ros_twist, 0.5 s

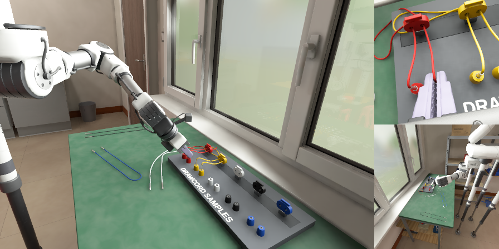R 683 -28 57, 62 0 -79, -1 -100 -1, 3. Base. Camera 323 -628 452, 47 80 -37, 87 -49 3

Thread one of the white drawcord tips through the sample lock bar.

twist: {linear: {x: 0.000, y: 0.000, z: 0.004}, angular: {x: -0.01, y: 0.00, z: 0.01}}
gripper: {position: 0.015}
cmd_vel: {linear: {x: 0.000, y: 0.000}, angular: {z: 0.000}}
